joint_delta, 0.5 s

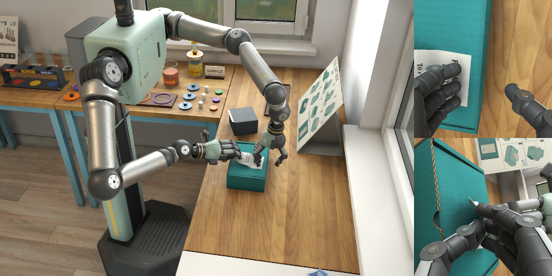R joints 27 51 -85 124 29 -27 54, 470 -28 909, 73 59 -34, 44 -3 90, 0, tips 0 -6 144, 23 1 145, 0 7 147, -23 2 145. L joints 90 -6 -117 50 -71 23 -24, 594 -10 884, -11 -2 -99, 99 13 -11, 52, tips 0 36 145, 23 -34 146, 0 -34 146, -23 -35 146. Torso joints 778. Base. Camera 795 -1232 1913, -28 75 -60, 95 32 -3

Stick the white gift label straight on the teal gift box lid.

R502499501500498499502500t500498500i500502500m500502500r500502500 L495504502511508484509501t500500500i500499501m500499501r500501500 B500500500
